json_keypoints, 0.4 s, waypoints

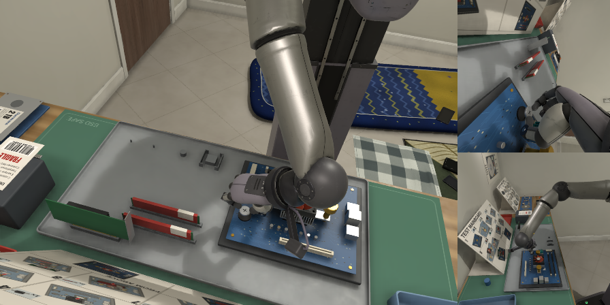R 477 -287 837, -27 6 -96, -33 -94 3, 7, tips 14 25 90, 15 52 92, 6 37 57, -8 35 51. Base. Camera 832 -347 1361, -69 4 -73, 0 100 6
{"arm": {"points": [509.2, -294.6, 952.6, 481.0, -274.3, 837.0, 472.1, -299.6, 837.8], "thumb": [14.3, 25.0, 90.3], "index": [14.9, 51.7, 91.7], "middle": [5.7, 37.3, 56.7], "ring": [-8.3, 34.6, 50.6]}, "base": [0.0, 0.0, 0.000]}

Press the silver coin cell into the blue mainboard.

{"arm": {"points": [508.9, -293.6, 945.8, 480.2, -274.8, 830.3, 472.4, -296.6, 831.0], "thumb": [14.3, 27.1, 89.2], "index": [15.9, 47.9, 90.5], "middle": [5.7, 37.3, 56.9], "ring": [-8.3, 35.1, 49.8]}, "base": [0.0, 0.1, 0.000]}
